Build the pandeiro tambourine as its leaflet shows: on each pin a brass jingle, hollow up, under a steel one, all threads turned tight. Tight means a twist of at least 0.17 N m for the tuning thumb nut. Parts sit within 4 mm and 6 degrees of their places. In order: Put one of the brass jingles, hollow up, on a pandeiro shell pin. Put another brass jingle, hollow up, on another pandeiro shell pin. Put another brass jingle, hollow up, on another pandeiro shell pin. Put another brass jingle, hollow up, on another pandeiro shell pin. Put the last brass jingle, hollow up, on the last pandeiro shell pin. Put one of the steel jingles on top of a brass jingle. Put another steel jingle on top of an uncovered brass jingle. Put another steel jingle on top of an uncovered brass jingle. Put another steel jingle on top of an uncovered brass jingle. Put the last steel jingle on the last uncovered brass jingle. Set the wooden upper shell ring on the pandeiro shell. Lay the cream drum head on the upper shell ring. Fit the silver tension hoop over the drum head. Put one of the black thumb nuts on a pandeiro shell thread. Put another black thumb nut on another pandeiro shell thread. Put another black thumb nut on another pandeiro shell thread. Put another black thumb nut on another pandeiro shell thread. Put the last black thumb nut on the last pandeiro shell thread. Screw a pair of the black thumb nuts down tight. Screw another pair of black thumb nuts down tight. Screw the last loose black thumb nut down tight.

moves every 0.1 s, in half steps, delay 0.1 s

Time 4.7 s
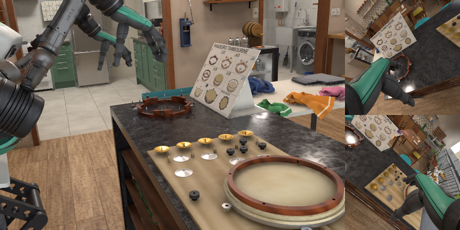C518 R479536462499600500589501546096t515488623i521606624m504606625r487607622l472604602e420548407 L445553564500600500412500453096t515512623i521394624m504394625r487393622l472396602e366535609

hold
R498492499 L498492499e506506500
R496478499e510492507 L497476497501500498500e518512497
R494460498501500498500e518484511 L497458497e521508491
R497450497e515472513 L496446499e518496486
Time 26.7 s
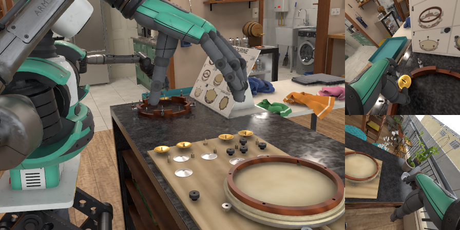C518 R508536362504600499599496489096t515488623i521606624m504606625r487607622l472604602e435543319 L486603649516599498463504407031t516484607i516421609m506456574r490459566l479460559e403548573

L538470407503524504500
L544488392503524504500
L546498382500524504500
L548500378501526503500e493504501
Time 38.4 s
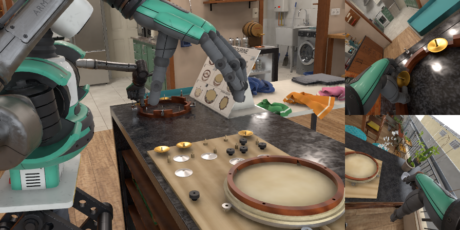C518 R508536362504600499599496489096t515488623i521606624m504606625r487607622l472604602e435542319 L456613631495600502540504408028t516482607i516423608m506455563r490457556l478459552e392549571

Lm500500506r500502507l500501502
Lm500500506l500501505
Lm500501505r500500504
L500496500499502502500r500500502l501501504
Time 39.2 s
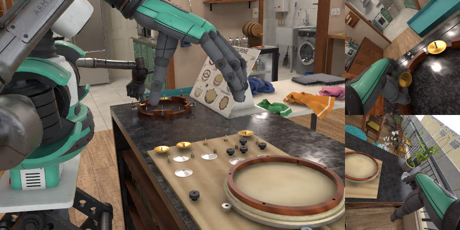C518 R508536362504600499599496489096t515488623i521606624m504606625r487607622l472604602e435542319 L456608630495600502537504407031t516485608i516421608m506456574r490460565l479461559e391548570

L535444460500526500500
L549462446498530499500e497508501
L561480431498534499500
L572492418498536499500
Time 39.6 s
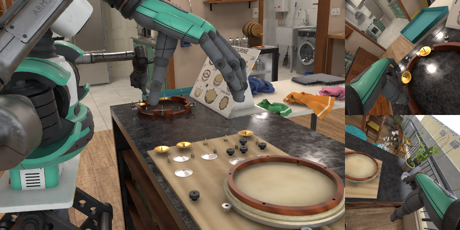C518 R508536362504600499599496489096t515488623i521606624m504606625r487607622l472604602e435542319 L463596622496600503519504402031t516485608i516421608m506456574r490460566l479461560e389549570

L578500412497536501500
L582500410497538501500
L580500409498538499500
L579500410498536499500
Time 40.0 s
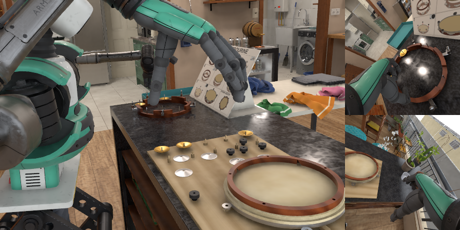C518 R508536362504600499599496489096t515488623i521606624m504606625r487607622l472604602e435542319 L480595604496600503492503400031t516485608i516421608m506456574r490460566l479461560e394548571

L579500410498536499500
L579500410498538499500
L579500410498538499500
L579498410496536498500
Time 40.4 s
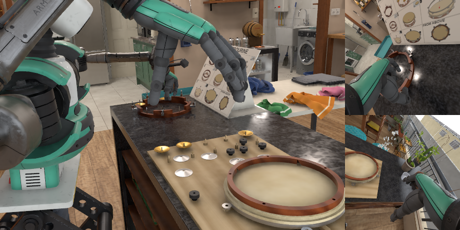C518 R508536362504600499599496489096t515488623i521606624m504606625r487607622l472604602e435542319 L497595585497600503465502406031t516485608i516421608m506456574r490460566l479461560e405547574

L579498410496536498500
L579500410498538499500
L579500410498538499500e576492493
L579498410498536499500e576488488
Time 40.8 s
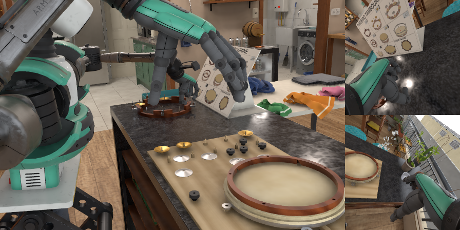C518 R508536362504600499599496489096t515488623i521606624m504606625r487607622l472604602e435542319 L515595565498600502440501420031t516485608i516421608m506456574r490460566l479461560e420547574

L581496411498536499500e579492483
L579500410498538499500e574496480
L579500410498538499500e575498474
L578500412498536499500e572498470
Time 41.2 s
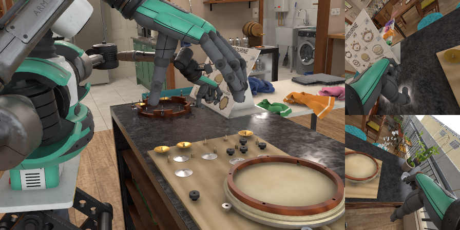C518 R508536362504600499599496489096t515488623i521606624m504606625r487607622l472604602e435542319 L533595546498600502420500439031t516485608i516421608m506456574r490460566l479461560e438545570

L576504416497536496500e567500467
L571508422497534496500e564504464
L561514432499530497500e554506465
L550522445498526499500e546510468
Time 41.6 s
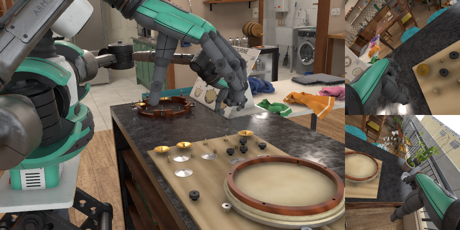C518 R508536362504600499599496489096t515488623i521606624m504606625r487607622l472604602e435542319 L549596527499600500407499463031t516485608i516421608m506456574r490460566l479461560e453545563

L538524459498520499500
L527522471499514497500
L514514487499508497500
hold
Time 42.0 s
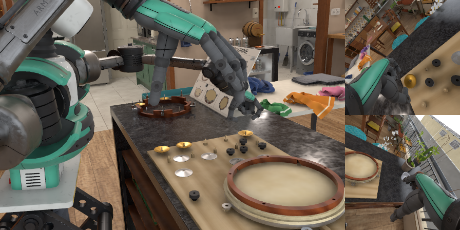C518 R508536362504600499599496489096t515488623i521606624m504606625r487607622l472604602e435542319 L558601517499600500402499478031t516485608i516421608m506456574r490460566l479461560e461547557

hold
hold
hold
hold
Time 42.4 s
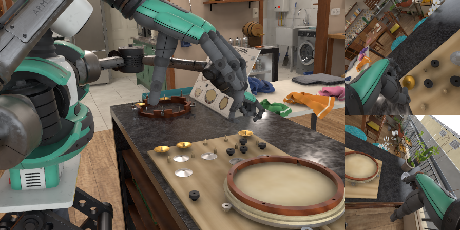C518 R508536362504600499599496489096t515488623i521606624m504606625r487607622l472604602e435542319 L558602517500600500402500479031t516485608i516421608m506456574r490460566l479461560e461548557

L500500500
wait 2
L499514502
L498528504
L498536504
L498536504
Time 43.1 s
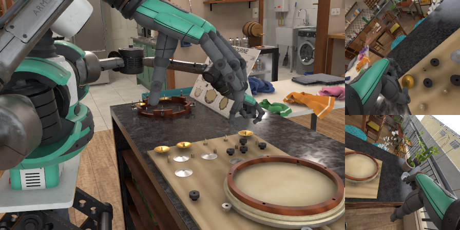C518 R508536362504600499599496489096t515488623i521606624m504606625r487607622l472604602e435542319 L558605517500600500402500479031t516485608i516421608m506456574r490460566l479461560e461549557

L499532502
L500526500
L501514498
hold
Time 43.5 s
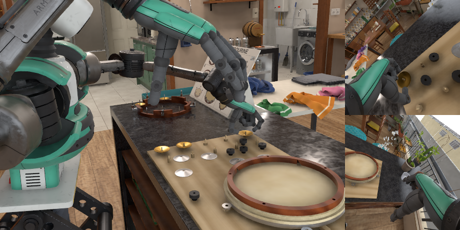C518 R508536362504600499599496489096t515488623i521606624m504606625r487607622l472604602e435542319 L558612518500600500402500479031t516485608i516421608m506456574r490460566l479461560e461552556

hold
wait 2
Lt500496499i500505500
L499498502
hold
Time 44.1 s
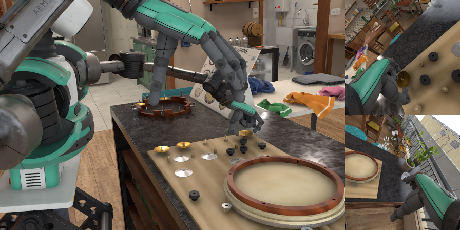C518 R508536362504600499599496489096t515488623i521606624m504606625r487607622l472604602e435542319 L558612518500600500402500479030t516484608i516422608m506456574r490460566l479461560e462552556

Li500501499
Lt500496499i500503499m500500499r500500499l500499499
Li500504499m500500497r500500497l501500497
Lt500496499
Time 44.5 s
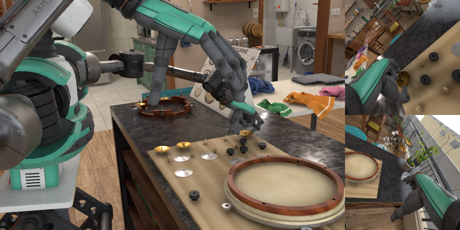C518 R508536362504600499599496489096t515488623i521606624m504606625r487607622l472604602e435542319 L558612518500600500402500479026t516481607i516425607m506456574r490460566l479461559e461552556

Li501504499m500500497r500500497l500500497
Lm500500497r500500497
Lm500500497r500499498l500499498
hold
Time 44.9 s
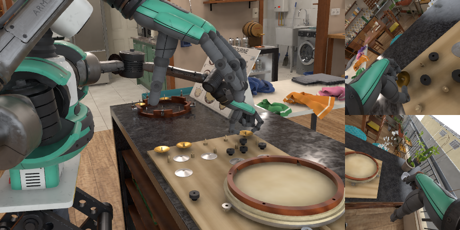C518 R508536362504600499599496489096t515488623i521606624m504606625r487607622l472604602e435542319 L558612518500600500402500479026t516481606i516425608m506456570r490460562l479461556e461552556

hold
L500494500
L500488500
L500482500
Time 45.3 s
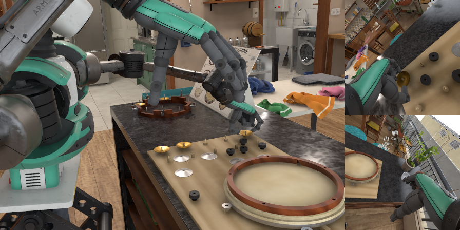C518 R508536362504600499599496489096t515488623i521606624m504606625r487607622l472604602e435542319 L558612518500600500402500479026t516481607i517425608m506456568r490459561l479460555e461552557

L500478500e499486502
L500468500e499482502
L499460502e499482502
L495454513500496500500
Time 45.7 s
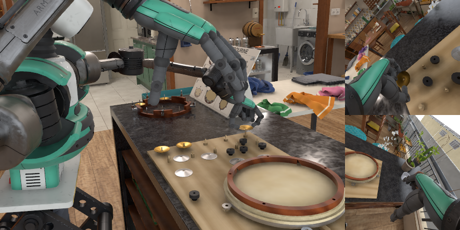C518 R508536362504600499599496489096t515488623i521606624m504606625r487607622l472604602e435542319 L558606518500600500402500479026t516481607i517425608m506456568r490459561l479460555e461550557

L490452527500490500500
L480458551500486500500
L470470574500482500500
L462484598500480500500
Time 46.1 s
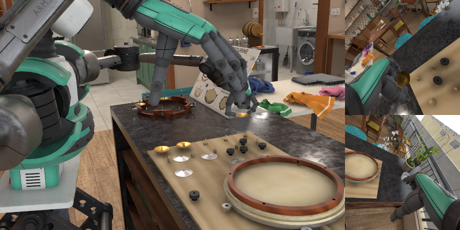C518 R508536362504600499599496489096t515488623i521606624m504606625r487607622l472604602e435542319 L555597526500600500404500471026t516481607i517425608m506456568r490459561l479460555e458546560

L457494611501478503500e441494534
L455498616501478503500e438496533
L456498617500478500500e438500528
L455500616500478500500e438502524
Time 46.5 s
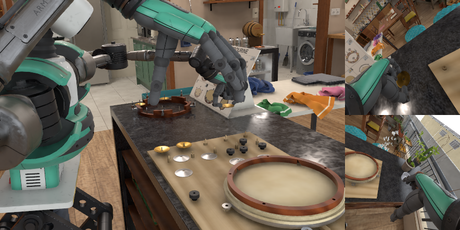C518 R508536362504600499599496489096t515488623i521606624m504606625r487607622l472604602e435542319 L545595550500600500410500456026t516481607i517425608m506456568r490459561l479460555e445545567

Re503502499 L455498614500478500500e444500520
L455500616502478501500e451502515
L456500617502476501500e453504512
L457498615500476500500
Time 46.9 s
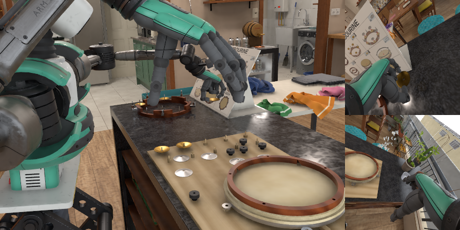C518 R508536362504600499599495489096t515488623i521606624m504606625r487607622l472604602e435543319 L536595575500600500419500442026t516481607i517425608m506456568r490459561l479460555e432546572

L455500614500478500500
L455500616500478500500
L455498616502478501500t501496500i500504499m500500499r499499499
L455500614502478501500
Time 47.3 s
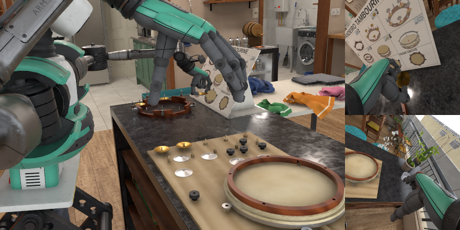C518 R508536362504600499599496489096t515488623i521606624m504606625r487607622l472604602e435542319 L526595600500600500430500429026t516481607i517425608m506456568r490459561l479460555e424547573

L455500614500478500500
L457502611500478500500
L460506601503478499500
L472508575503484499500
